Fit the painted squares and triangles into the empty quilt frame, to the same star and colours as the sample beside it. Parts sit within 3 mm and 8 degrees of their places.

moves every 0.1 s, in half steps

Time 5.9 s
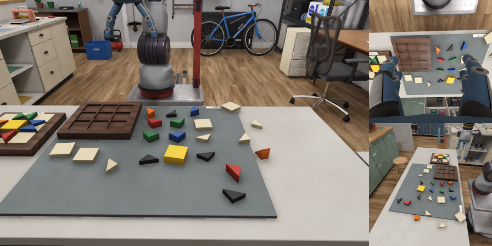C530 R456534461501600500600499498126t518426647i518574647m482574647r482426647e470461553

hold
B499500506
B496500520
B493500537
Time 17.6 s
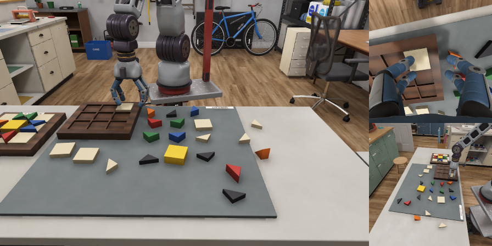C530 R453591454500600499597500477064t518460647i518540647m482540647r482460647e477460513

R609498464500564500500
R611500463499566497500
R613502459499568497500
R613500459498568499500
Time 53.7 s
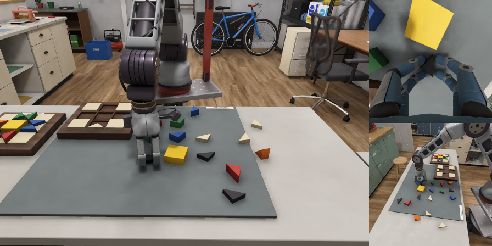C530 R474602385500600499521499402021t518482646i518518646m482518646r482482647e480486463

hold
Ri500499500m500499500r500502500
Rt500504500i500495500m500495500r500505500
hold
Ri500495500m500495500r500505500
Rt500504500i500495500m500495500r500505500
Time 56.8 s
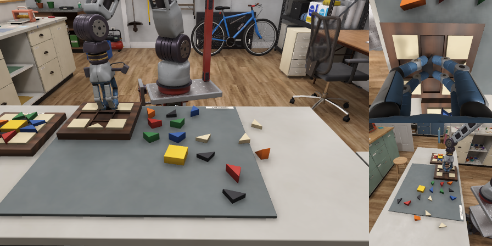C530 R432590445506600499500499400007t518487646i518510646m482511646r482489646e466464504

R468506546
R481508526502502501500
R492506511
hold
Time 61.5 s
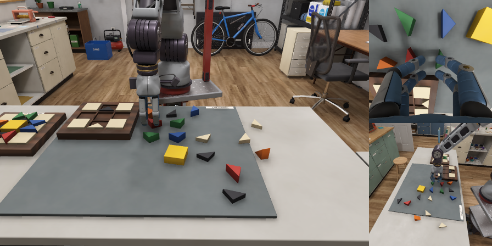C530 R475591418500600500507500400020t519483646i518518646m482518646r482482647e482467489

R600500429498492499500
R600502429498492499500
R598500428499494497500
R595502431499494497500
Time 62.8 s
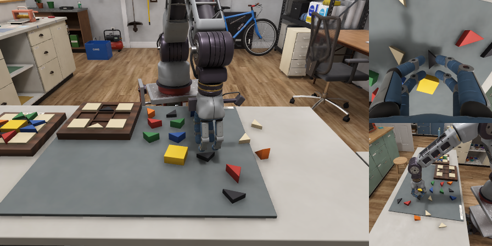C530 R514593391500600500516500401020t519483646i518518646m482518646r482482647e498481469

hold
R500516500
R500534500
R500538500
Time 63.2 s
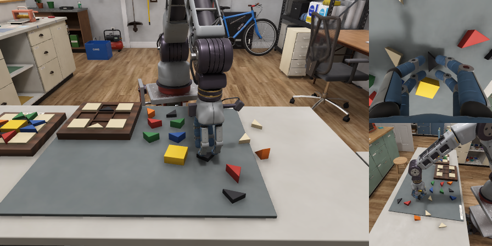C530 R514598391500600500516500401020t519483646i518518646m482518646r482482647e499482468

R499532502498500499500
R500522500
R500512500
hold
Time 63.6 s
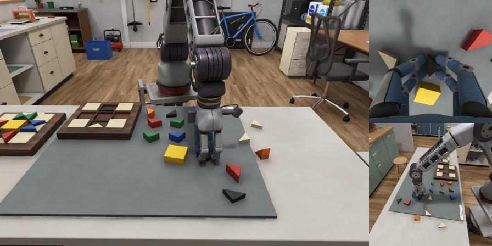C530 R514602391501600499516499401020t519483646i518518646m482518646r482482647e499484466

hold
Ri500499500m500499500r500502499
Rt500504500i500496500m500495500r500505499
Rr500505500
Ri500496500m500495500
Rt500504500i500496500m500495500r500504500
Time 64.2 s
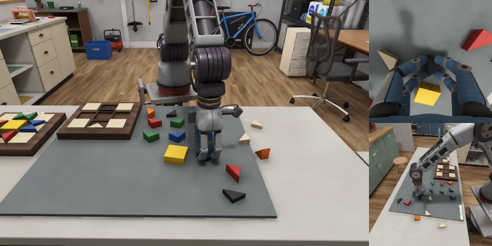C530 R514602391501600499516499401012t519486646i518515646m482513647r482487647e499484466

Ri500496500m500495500r500505500
Rt500499500i500500501m500499500r500501500
Rt500502499i500495498m500494498r500505498
Rt500506497i500490495m500490495r500510495
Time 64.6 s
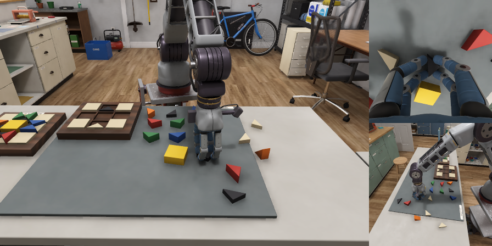C530 R514602391501600499516499401010t519487646i518513646m482511647r482488647e499484466

Rt500509496i500487494m500486493r500514494
Ri500489495m500488494
Ri500490496r500512495
Rt500507497
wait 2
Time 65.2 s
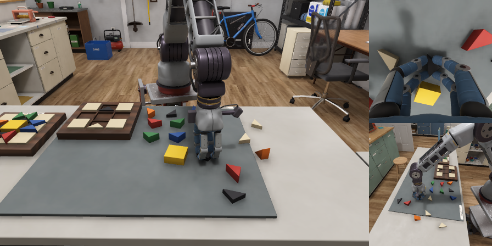C530 R514602391501600499516499401007t519488646i518512645m482510646r482489646e499484466

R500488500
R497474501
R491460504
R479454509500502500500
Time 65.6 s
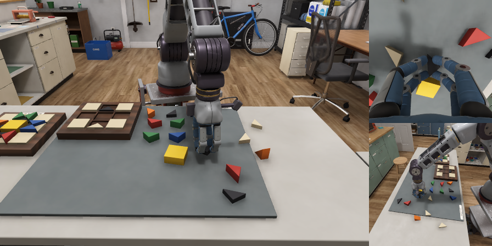C530 R513596391501600499516499401007t519488646i518512645m482510646r482489646e498481468

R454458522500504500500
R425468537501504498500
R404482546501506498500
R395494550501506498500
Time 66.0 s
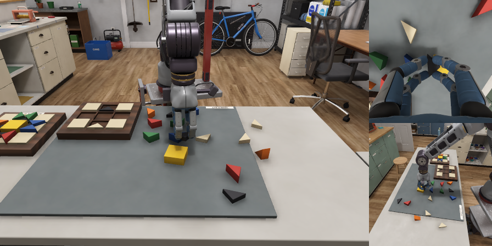C530 R496590399502600499512499401007t519488646i518512645m482510646r482489646e491475477

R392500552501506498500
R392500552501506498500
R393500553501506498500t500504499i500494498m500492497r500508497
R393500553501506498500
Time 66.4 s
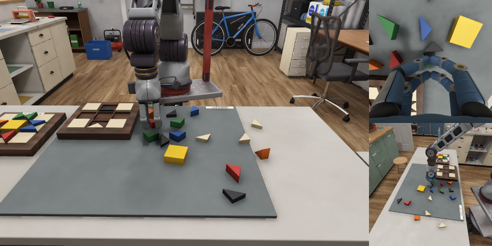C530 R472590410504600499508499400000t519493644i518505643m482506644r482494644e480470484

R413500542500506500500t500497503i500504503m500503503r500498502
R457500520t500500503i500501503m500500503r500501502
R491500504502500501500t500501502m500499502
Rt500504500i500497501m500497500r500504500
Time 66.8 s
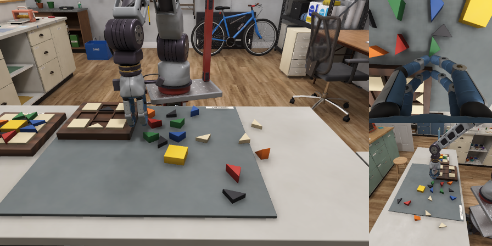C530 R463590414504600499506499400000t519492647i518507647m482507647r482493647e476469487

Ri500497499m500496498r500504499
R500500500500500500500t500502499m500496498r500504498
R500496500499500497500t500491500i500508500m500507500r500492500
R503494499500502496500t500480501i500524501m500524501r500476501
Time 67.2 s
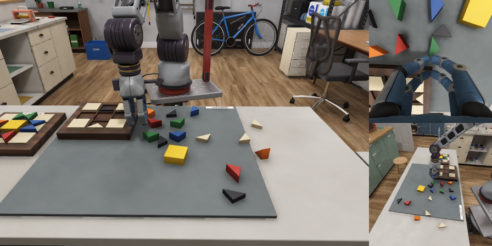C530 R463589414505600499506499400005t519489647i518510646m482509647r482490647e476469488

R506494497500502491500t500469500i500532500m500532500r500468500
R510496494500502487500t500475500i500526500m500527500r500474500
R513498493498502483500i500515499r500485499
R513500493499504481500t500495499
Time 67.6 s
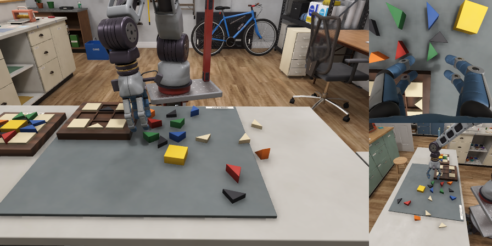C530 R466589413516599498504498400062t519460647i518539647m482539647r482461647e474469487

R511502492499504481500
R513502493499504481500
R513500493499504481500
R513500493502502480500
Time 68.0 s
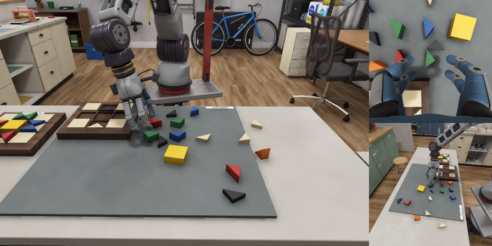C530 R469589412529596498501497400065t519460646i518540647m482540647r482460647e472471485

R513502493502502480500
R513502493499504481500
R513500493499504481500
R513500493502502480500
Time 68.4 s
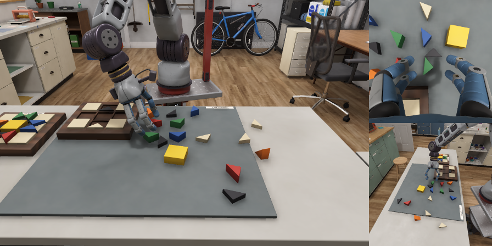C530 R472589410543590497498498400065t519460646i518540647m482540647r482460647e469473482

R514502492502502480500
R513502493501504482500
R512506495501504482500
R510510494500502484500
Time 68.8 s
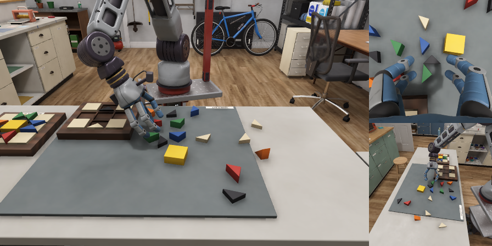C530 R476589409555584497496499400065t519460646i518540647m482540647r482460647e466475479

R507514495500502488500
R506518497500502491500
R504518497
R501512498
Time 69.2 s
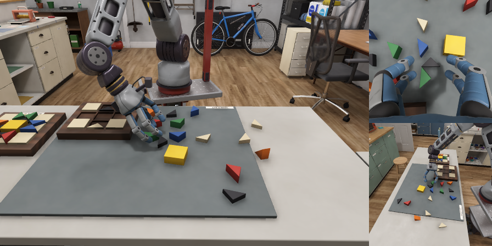C530 R477593408559581497495500400065t519460646i518540647m482540647r482460647e464478475

hold
hold
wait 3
R509514500
R519528499
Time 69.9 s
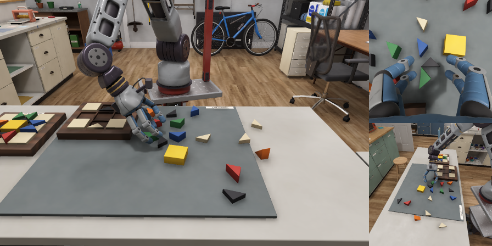C530 R477594408559581496495499400065t519460646i518540647m482540647r482460647e464479475

R522532498
R519524499
R513518500
R506510501
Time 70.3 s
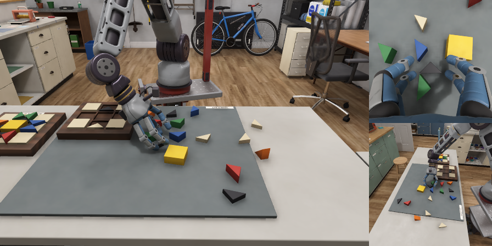C530 R481600408559581497495500400065t519460646i518540647m482540647r482460647e465481472

hold
hold
Rt500504500i500497500m500496500r500503500
Rt500507500i500493500m500493500r500507500
Rt500510500i500490500m500490500r500510500
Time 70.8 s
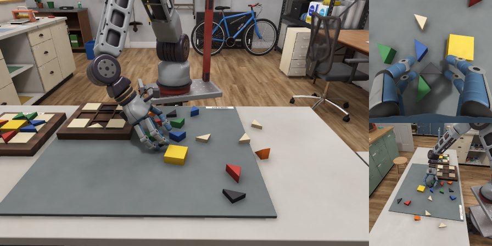C530 R482600408559581496495499400059t519463646i518538647m482537647r482462647e465481471

Rt500502500i500497500m500497499r500503499
Rt500505499i500492498m500492498r500508498
Rt500504499i500493498m500491498r500508498
Rt500506499i500492498m500490498r500510498
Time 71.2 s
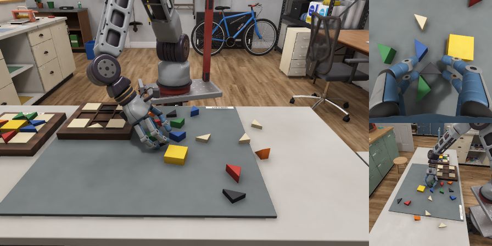C530 R482600408559581496495499400043t519470646i518529645m482533646r482467646e465481471

Ri500496500r500509499
Rt500505500i500495500m500493500r500507500
Rt500499501i500503502m500503502r500497502
hold
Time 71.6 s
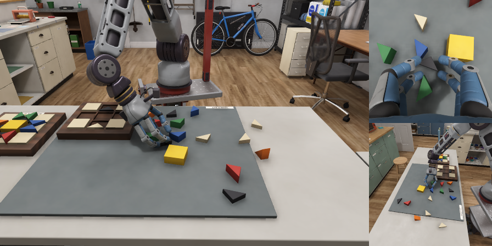C530 R482600408559581497495500400034t519474646i518524645m482524646r482476646e465481471

hold
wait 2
Rt500498500i500502500m500502500r500498500
Rt500495500i500505500m500506500r500495500
Rt500492500i500509500m500509500r500492500
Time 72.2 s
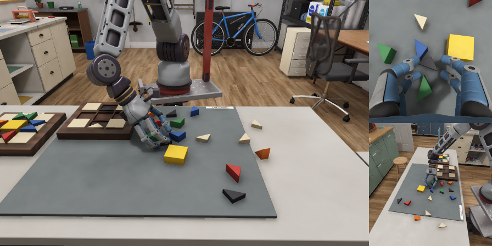C530 R482600408559581497495500400044t519470646i518530647m482530647r482470647e465481471

Rt500490500i500511500m500511500r500490500
Ri500508500r500492500
hold
hold
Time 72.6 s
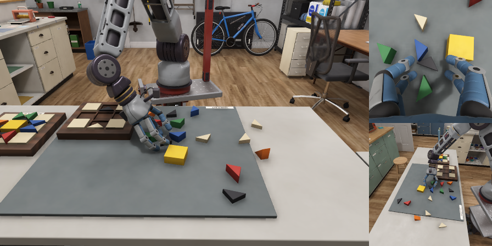C530 R482600408559581497495500400063t519460646i518540647m482540647r482460647e465481471

hold
hold
R496494500
R491488500
R486478501
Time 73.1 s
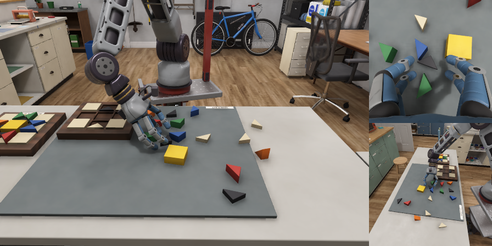C530 R480598408559581496495499400064t519460646i518540647m482540647r482460647e464480472

R481474501
R483476502
R488484500
R495492502
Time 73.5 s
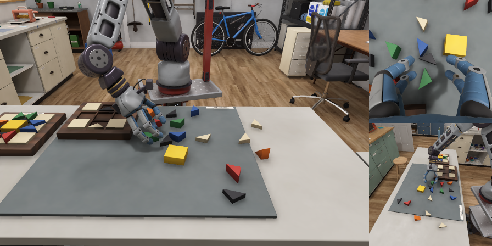C530 R477594408559581496495499400064t519460646i518540647m482540647r482460647e464479475

R497498501
hold
hold
hold
R501488503501500503500
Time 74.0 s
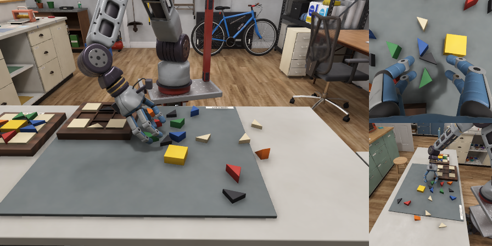C530 R477593408559581497495500400064t519460646i518540647m482540647r482460647e463479475

R502476505500500509500
R503462515500500521500
R504456525502500533500t500502500i500498500m500498500r500502500
R505460532504500543500t500505500i500495500m500495500r500505500
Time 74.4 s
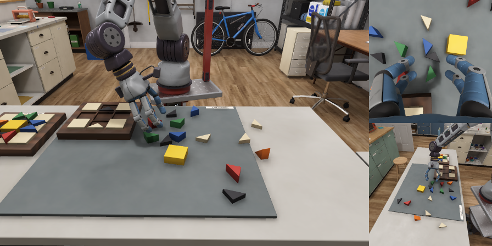C530 R477586412543590497495499400062t519461646i518539647m482540647r482461647e470472483

R506472535504500548500t500508500i500491500m500491500r500509500
R506484535503500549500t500510500i500489500m500489500r500511500
R505496532503500545500t500511500i500488500m500488500r500512500
R505502523501500535500t500511500i500488500m500488500r500512500
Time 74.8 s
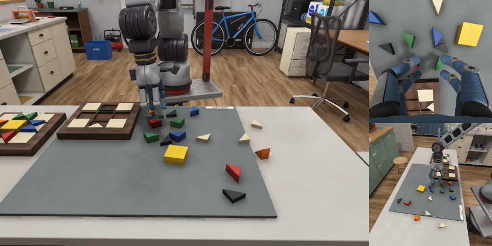C530 R477583420510599499495499400038t519473646i518527647m482527647r482473647e480465495

R505502516502500526500t500511500i500489500m500489500r500511500
R501504510501500514500t500503499i500494498m500494498r500506498
R500504504502500505500t499500500i500499500m500499500r500501500
Rt500502500i500498500m500498500r500502500
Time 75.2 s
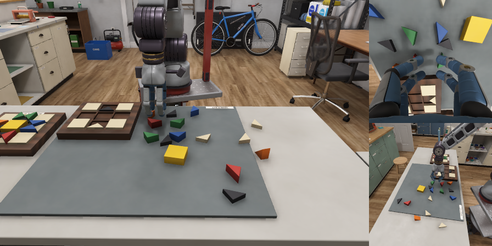C530 R477584421500600499495499400025t518479646i518520646m482520646r482480646e483464497

Rt500503500i500496500m500496500r500504500
Rt500500501i500499500m500499500r500501500
Rt500499500
Rt500501500i500501500m500501500r500499500
hold
Rm500499500
hold
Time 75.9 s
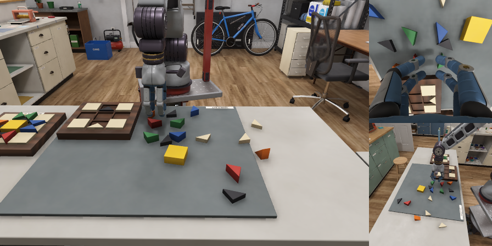C530 R477584421501600500495500400020t518482646i518518646m482518646r482482646e483464497

hold
R503500499496496498500
R507500495494490494500
R515500485487476486500
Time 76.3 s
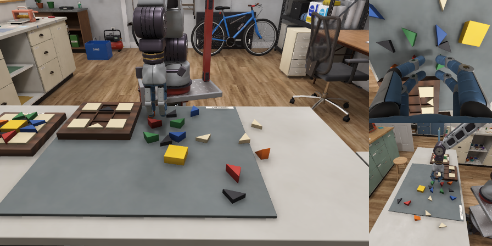C530 R479584420504600496500496400020t518482646i518518646m482518646r482482646e483464497

R524504477478462477500t500497500i500502500m500503500r500498500
R528508474472454476500t500495500i500505500m500505500r500495500
R528516474470454477500
R524524477469460481500
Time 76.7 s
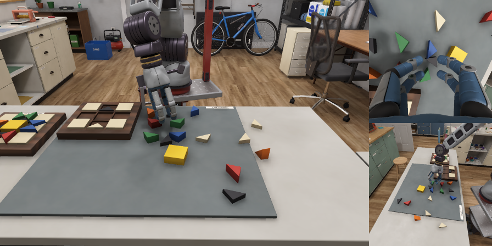C530 R485586414525595481529474408029t518478646i518522646m482522646r482478646e480464497

R519530483474470486500
R513526489484482491500
R505520496493490496500
R501510498
